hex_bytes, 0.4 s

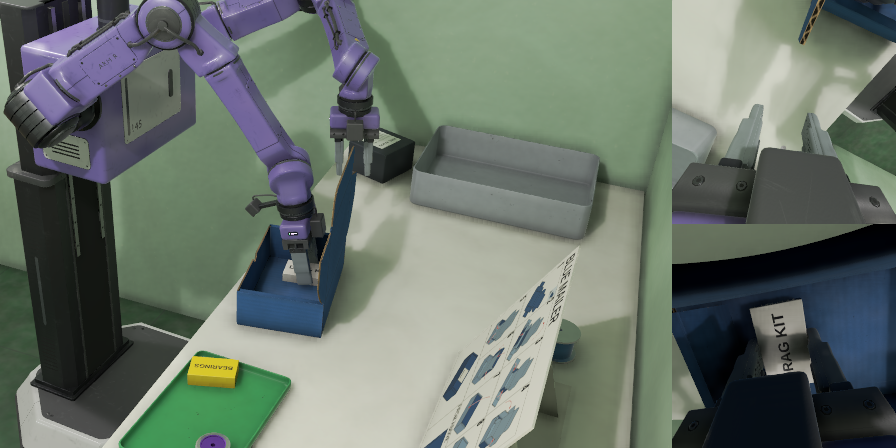R 5 890 1332, 20 98 -4, -17 0 -98, 48. L 85 754 1506, 5 100 -1, -100 5 0, 44. Base. Camera 1670, 3 51 86, 100 -7 0

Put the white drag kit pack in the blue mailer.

80180180580080080056180080080080080080086D800800800
